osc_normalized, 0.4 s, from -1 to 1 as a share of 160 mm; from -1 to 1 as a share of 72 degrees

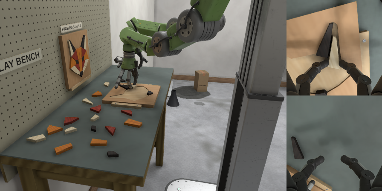R 493 -412 65, 0 0 -100, -68 -73 0, 126, tips 18 -103 128, 18 106 126, -18 21 146, -18 -29 147. L 458 -182 34, 1 0 -100, -24 -97 0, 126, tips 18 95 134, 18 -106 126, -18 -18 147, -18 18 147. Base. Camera 142 895 449, 20 -90 -39, -98 -22 0

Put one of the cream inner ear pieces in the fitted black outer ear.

[0.000, 0.000, 0.000, 0.000, 0.000, 0.000, -1.00, 0.000, 0.000, 0.000, 0.000, 0.000, 0.000, 0.000, 0.000, 0.000, 0.000, 0.000, 0.000, 0.000, 0.000, 0.000, 0.000, 0.000, 0.000, -1.00, 0.000, 0.000, 0.007, 0.000, 0.000, 0.000, 0.000, -0.080, 0.014, 0.000, 0.076, 0.013, 0.000, 0.000, 0.000]
